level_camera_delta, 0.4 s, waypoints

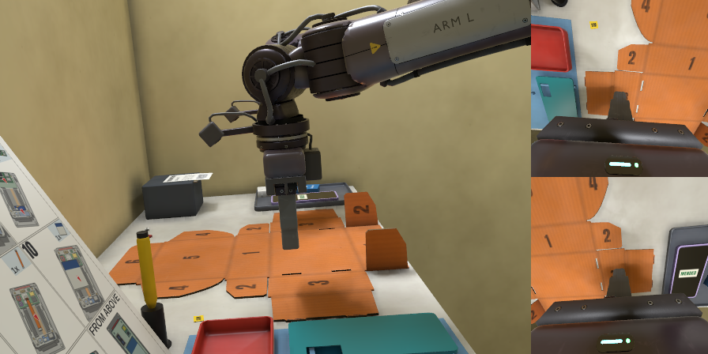R 19 204 954, 0 100 -3, 2 3 100, 0. L 15 204 634, 1 100 3, 2 -3 100, 0. Base. Camera 278, -2 19 98, 100 8 0

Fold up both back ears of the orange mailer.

R445535525502500501500 L445536478498500501501 B500500500
